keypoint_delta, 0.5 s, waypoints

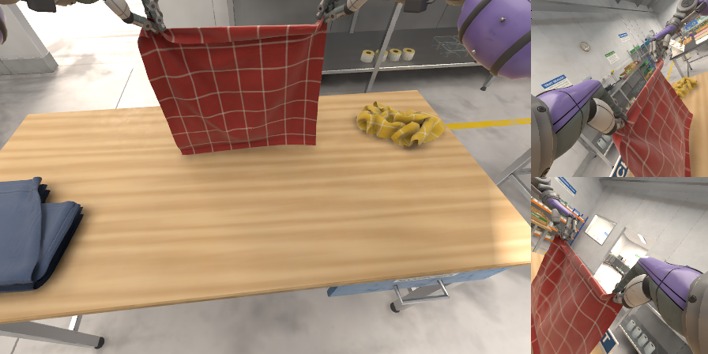R 124 198 567, -42 82 39, -60 -57 56, 0, tips 15 45 124, 22 56 127, 5 44 122, -12 47 122. L -213 204 536, 35 87 34, -63 49 -61, 0, tips 12 -42 123, 22 -50 126, 2 -51 127, -12 -47 122. Base. Head -5 52. Camera 1382, 0 79 62, 100 0 0

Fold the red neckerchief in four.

R503536475500502496500502497t505536478i496472487m499496497 L503535477498503494500503494t508465481i497524488m503515491r500499500 E499500
